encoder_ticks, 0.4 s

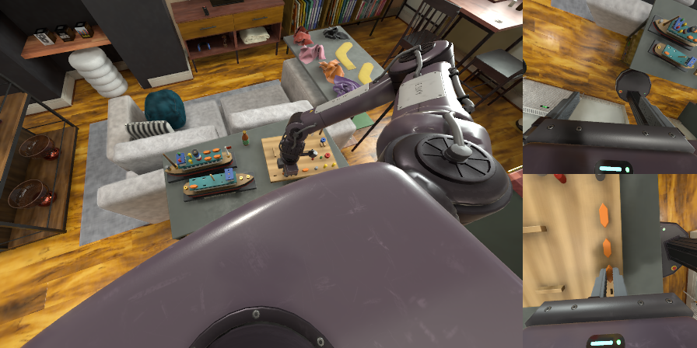R joints 78 62 -125 106 -47 -17 60, 341 -306 37, -1 0 -100, -93 36 1, 11. L joints 11 139 3 118 -77 50 120, 348 383 499, 0 0 -100, 0 -100 0, 110. Torso joints 874. Base. Head -31 65. Camera 107 -32 745, 36 -22 -90, -52 -85 0
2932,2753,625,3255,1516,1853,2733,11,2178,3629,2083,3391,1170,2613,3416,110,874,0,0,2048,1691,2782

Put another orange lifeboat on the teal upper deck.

2977,2753,661,3294,1434,1867,2782,0,2177,3629,2083,3390,1170,2613,3415,110,874,0,0,2048,1691,2782
